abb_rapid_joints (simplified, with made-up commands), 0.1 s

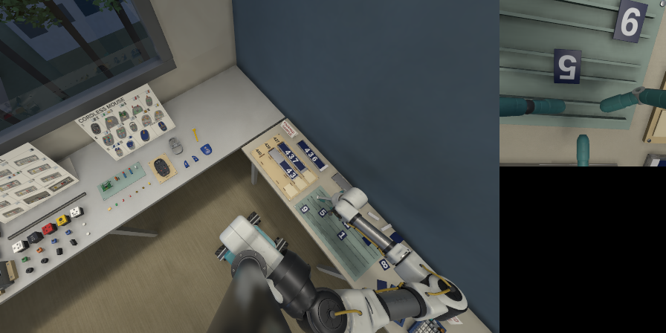R joints 76 47 -111 121 59 -63 24, 472 -129 28, 9 10 -99, 53 84 13, 46, tips 0 -29 168, 25 14 168, -25 15 168. Torso joints 453. Base. Camera 20 31 1145, 26 25 -93, 69 -72 0
MoveAbsJ [75.8,47.1,-110.9,120.5,59.4,-62.5,24.5], v10, fine, tool0;
g_MoveTo 45.7;
Set_thumb [0.0,-29.2,167.6];
Set_index [25.5,14.4,167.7];
Set_middle [-25.2,14.8,167.6];
Set_torso [453.4];
Set_base [0.0,0.0,0.0];

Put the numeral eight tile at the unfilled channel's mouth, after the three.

MoveAbsJ [77.6,56.5,-112.7,121.5,62.3,-61.1,12.8], v400, fine, tool0;
g_MoveTo 45.3;
Set_thumb [0.0,-28.7,167.1];
Set_index [25.6,14.3,167.6];
Set_middle [-25.1,14.8,167.7];
Set_base [0.0,-0.1,0.0];
